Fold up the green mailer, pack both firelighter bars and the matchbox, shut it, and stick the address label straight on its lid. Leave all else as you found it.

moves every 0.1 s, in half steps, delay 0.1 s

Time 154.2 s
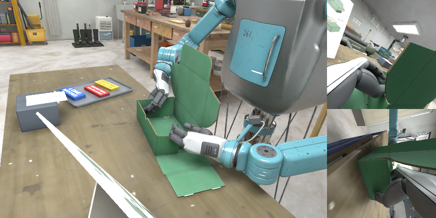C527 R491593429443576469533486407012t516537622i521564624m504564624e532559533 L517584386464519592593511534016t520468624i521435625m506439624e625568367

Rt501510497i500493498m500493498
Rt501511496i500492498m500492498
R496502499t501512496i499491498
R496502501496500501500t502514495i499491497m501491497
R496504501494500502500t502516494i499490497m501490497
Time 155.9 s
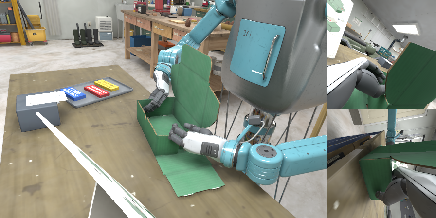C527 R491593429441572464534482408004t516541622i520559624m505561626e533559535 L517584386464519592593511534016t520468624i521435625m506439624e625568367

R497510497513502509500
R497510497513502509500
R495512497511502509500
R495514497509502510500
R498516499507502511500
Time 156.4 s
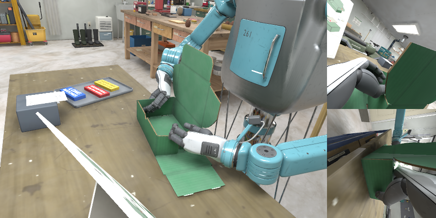C527 R491593429434570471534492406003t516541622i520559624m505560625e535561532 L517584386464519592593510534016t520468624i521435625m506438624e625568367

R498518499505502511500
R498520499505502511500
hold
hold
R496522499
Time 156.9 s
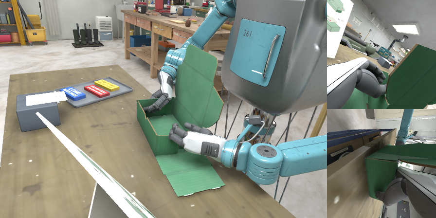C527 R491593429429564472534497406003t516541622i519559624m505559625e537563532 L518584386465518592593510534017t521468624i521435625m506438624e625568367

R496524499
R496526499t503523489i501485494m500488495
R494528500
R494528500
hold
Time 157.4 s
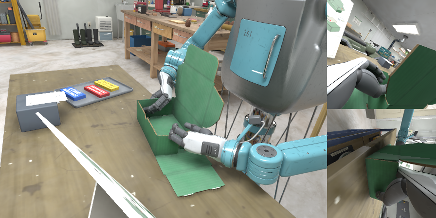C527 R491593429428564472534497406003t515541622i521559624m504559625e537563532 L518584386465518592593510534017t521468624i521435625m506437624e625568367

hold
R496530499
R496532499
R494536500
R494538500
hold
R494536500504502501500
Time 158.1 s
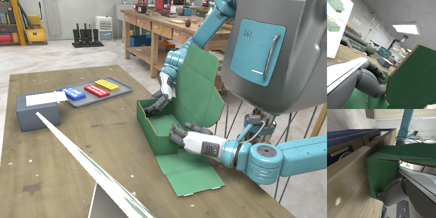C527 R491594429429564472534497406003t513540622i521558624m504559625e537563532 L518584386465519592593510534017t521468624i521435625m506437624e625568367

hold
hold
R494540502
R494542502
hold
R494542500
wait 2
R494542502
hold
R492540500504502507500 L495524497503500495500
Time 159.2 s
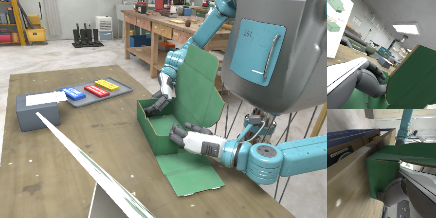C527 R491594429429565472534496406003t512540622i521558624m504558625e537563532 L518584386465518592593510534018t521468624i521435625m507437624e625568367

R492540500503502510500 L495524497501500498500
R490538501503500510500
R490538501501500512500 L493524498
R490538501502502514500 L493524496503502497500
R488538501
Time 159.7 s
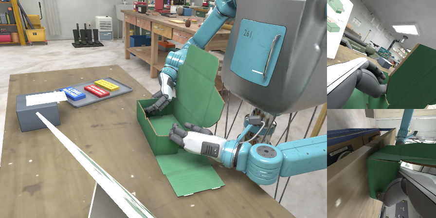C527 R491594429428563471534496406003t513540622i522558624m504558625e538563532 L517584386464519592593512534017t522469624i521435625m506438624e625569367

R488538501501500512500
L493524498
hold
hold
hold
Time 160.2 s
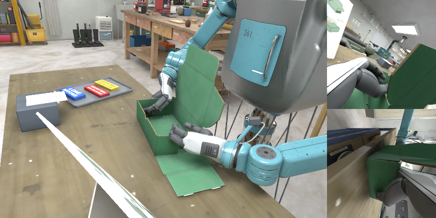C527 R491594429427563471534496406003t514540622i522558624m504558625e538564532 L517584386465518592593512534017t522469624i521435625m506438624e624569367

R488542501
R488544501
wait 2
R490538501500500508500
R490534501501500504500
R489526499501500502500
R491520498499500498500
R491514498500500494500 L493524496
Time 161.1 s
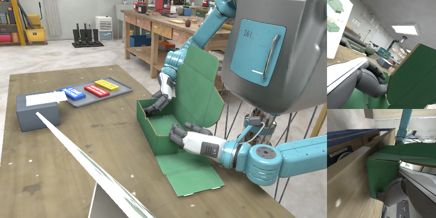C527 R491594429429565471534495406003t513540622i522558624m504558625e537563532 L517584386465518592593512534017t522469624i521435625m506439624e624569367

R491508496500500492500
R493502496499500490500
R495498495499500490500 L496524499503500495500
L496524499
hold
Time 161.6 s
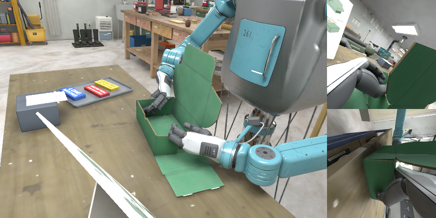C527 R491593429435570471533492406003t514540622i522558624m504559625e534561532 L517584386464518592593512534017t522469624i521435625m506439624e624569367

hold
R497502497501500504500
R497504497501500510500
R497506497502502514500
R497508497502502514500
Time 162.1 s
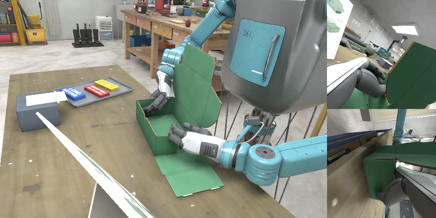C527 R491593429433568471534493406003t514540622i522558624m504559625e535562532 L517584386464518591593512534017t522469624i521435625m506439624e624569367

R497512497503502512500
R497516497503502512500
R497522497503502510500
R497526497503502510500
R495532497501502510500
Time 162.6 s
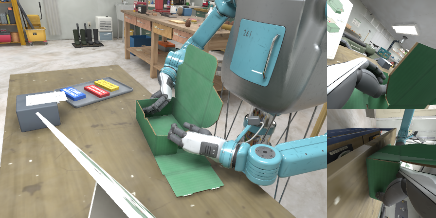C527 R491593429427562471534497406003t514540622i522558624m504558625e537563532 L517584386464518591593512534017t522469624i521435625m506439624e624569367

R495536497
L495524497
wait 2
R496536499
R496540499
hold
R496542499501502512500
hold
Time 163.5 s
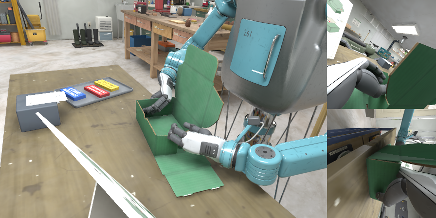C527 R491594428427562471534496406003t513539622i522557623m504558625e537563532 L517584386464518592593512534018t522469624i521435625m506438624e624569367

R495544497
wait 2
R494542500500502516500
R492540500499502519500
R490538501499502521500
R488536501498502523500
hold
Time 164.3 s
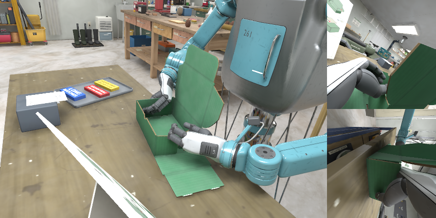C527 R491593428426561471534496406003t514539622i522557623m504557625e538564532 L517584386464518592593512534018t522469624i521435625m506438624e624569367

R488538501
hold
hold
R488532501503500518500
R489528499508500514500
R489522499509502510500
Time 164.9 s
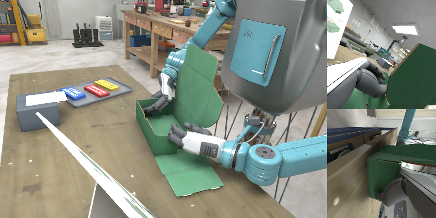C527 R491593428426561472534498406003t514539622i522557623m504557625e538564531 L517584386464518592593512534018t522469624i521435625m506438624e624569367

R491516498510502506500
R493512498513504503500
R495508497515504502500
R495508497514502505500
R495512497513502511500
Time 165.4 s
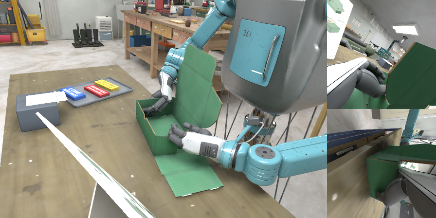C527 R491593428427565478534507406003t515539622i522558624m504557625e536563529 L517584386464518591593512534017t522469624i521435625m506439624e624569367

R493518498508502514500
R492524500502500514500
R492528502499498513500
R490534503499498513500
hold
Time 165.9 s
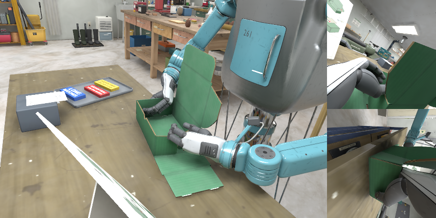C527 R491593428421557480533512406003t516538623i522557623m504556625e538565528 L517584386464518592593512534017t522468624i521435625m506438624e624569367

R491534505501498510500
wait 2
R489536505
R489540505
R489542505
R489544505
hold
R489544505
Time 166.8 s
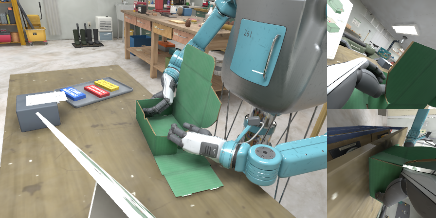C527 R491594428421558480533512406003t515538623i522557623m504555624e538565527 L517584386464518592593512534017t522468624i521435625m506438624e624569367

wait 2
R491538505498498507500
R491530505496498501500
R490522503495498497500e509502510
R490514503494500493500
R492508502493500489500
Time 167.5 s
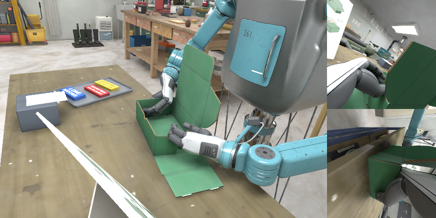C527 R491594428424561479533509406003t514538623i521557623m504556625e538565528 L517584386464518592593512534017t522468624i521435625m506438624e624569367

R492502502491498488500
R492502502487498489500
R494504500483500492500
R494504502479500493500
R494506502479500493500
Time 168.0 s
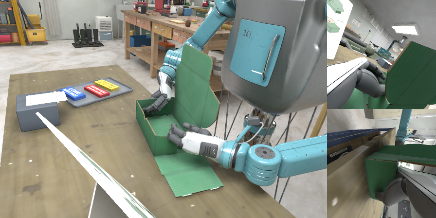C527 R491593428430565471533494406003t514539622i522557624m504558625e537563531 L517584386464518591593512534017t522468624i521435625m506438624e624569367

R494508500481500497500m500488494
R494514500484502502500
R494520500488502508500
R494528500492502515500
R494534502495502520500
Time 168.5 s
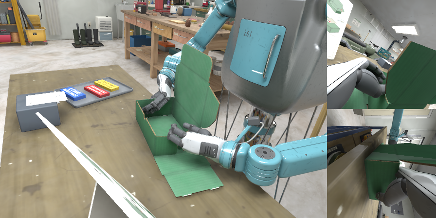C527 R490593428430561463532480407003t513539622i522556623m503558625e540564534 L517584386464518591593512534017t522468624i521435625m506438624e624569367

R494542502496500522500
R494544502
R495544504499500519500
hold
R494544502
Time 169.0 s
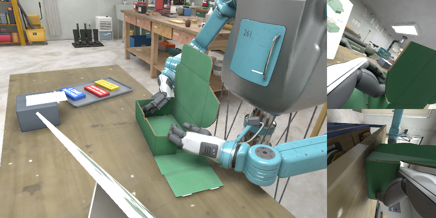C527 R490593428428559463530479407004t514538622i522556623m503559626e542565534 L517584386464518592593512534017t522468624i521435625m506438624e623569368

hold
L496516501
L493506506
R494542502 L491492505
R494542502499500519500 L488478501499504498500
L484472500487514506500m499497501
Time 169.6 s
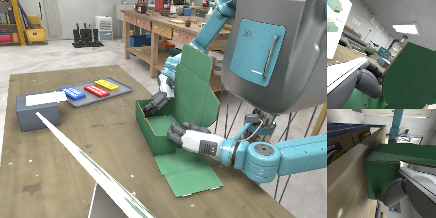C527 R490593428429559463531479407004t514538622i522556623m503559626e542565534 L516583387465519592593511534019t518469624i521435625m505437624e624568367

R495540504 L485474504476522511500t499502500i500499500
R493540504499500519500 L487480506468528513500
L491488505472524512500
L494496502
hold
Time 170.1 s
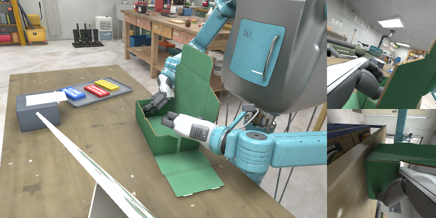C527 R490593428429559463531479407004t514538622i522556623m503559626e542565534 L514578388479535591596524513023t515472624i521434625m504434625e617565360

R498502499500500500500
hold
hold
Rm502488494
hold
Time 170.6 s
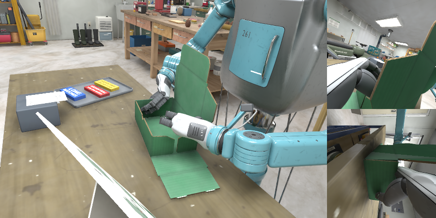C527 R490593428431562463530479407004t514539622i522556623m503559626e541564534 L514578388480536591596524512024t515473624i521434625m504434625e616565359

hold
R499520502499500511500 L499502502496502501500
R500538506498500521500 L499500502492506502500
R500544508499500521500 L495498505485514506500
L491494506474524511500
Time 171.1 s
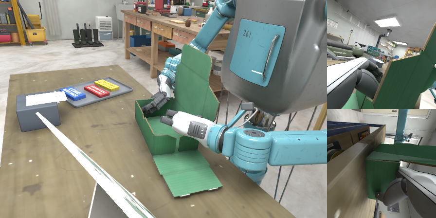C527 R490593428427557462531478408004t515539622i522556623m504559626e543565534 L514577388481539590596526509024t515473624i521434625m504434625e616564359

L488490508466528513500
L490488509464530514500
R498538509500498516500 L491486513465530516500
R498536509 L491488513465530516500
R498536509500500516500 L491488511466530513500
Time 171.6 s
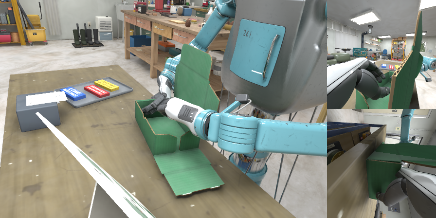C527 R490594428428559462531478407004t513539622i522557624m504559626e542565534 L513575390496562579591535477024t515473624i521434625m504434625e606559354

L490488509468528513500
L492490508474522511500
R498534509 L496494507481516507500
L497498503491508505500
hold
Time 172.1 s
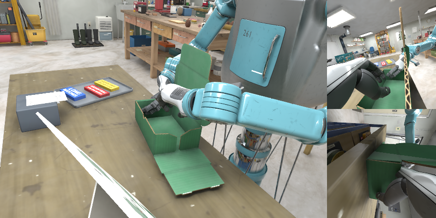C527 R490594428428559463531479407004t513540622i522557624m504560626e543565534 L512573392504580560578535448024t515473624i521434625m504434625e597554351

L498502501500500500500
hold
R500534506502500514500
hold
L498500501
R498534509 L497500503
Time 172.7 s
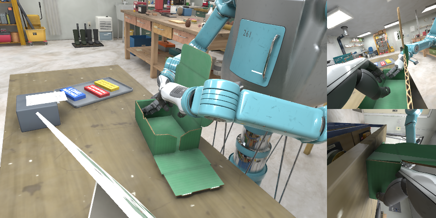C527 R490594428428559463530479407003t513540622i522557624m504560626e543565533 L512573392504581559577535447024t515473624i521434625m504434625e597554351

R498534509500498515500
hold
hold
L491500511494504502500t500496500i500503500m500504500
L484500523489510505500t500495500i500504500m500505500
